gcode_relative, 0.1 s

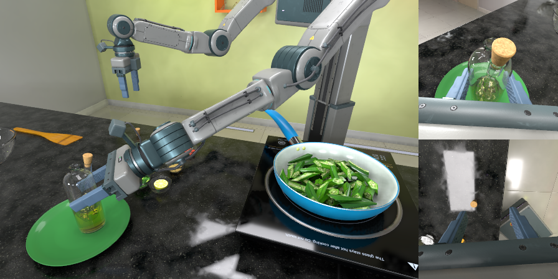R 752 -122 151, 0 -1 -100, -61 -79 0, 67. L 934 324 92, 89 -15 -42, -17 -99 0, 53. Camera 861 798 431, -36 -80 -48, -91 41 -2

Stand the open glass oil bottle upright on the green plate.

T2 G91 G1 X-0.4 Y-0.1 Z4.0 A0.0 B0.0 C0.0 S43.3
